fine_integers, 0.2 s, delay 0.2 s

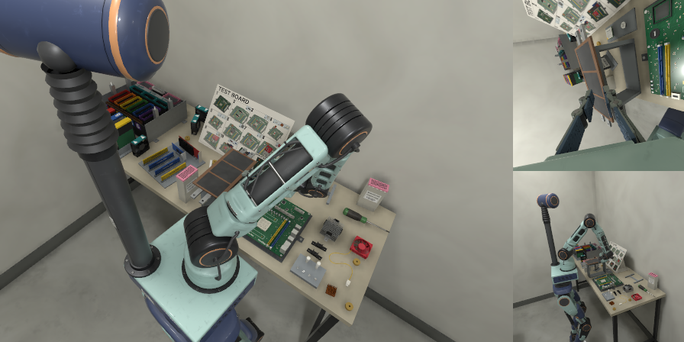R 369 152 224, -8 85 -53, 5 -52 -85, 23. Base. Camera -201 -246 1009, 57 37 -73, 64 -76 11
36872,15154,22391,-21221,-1053,547,2335,0,0,0

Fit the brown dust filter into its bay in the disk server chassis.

36797,14598,19418,-18517,-929,641,2360,-3,1,0
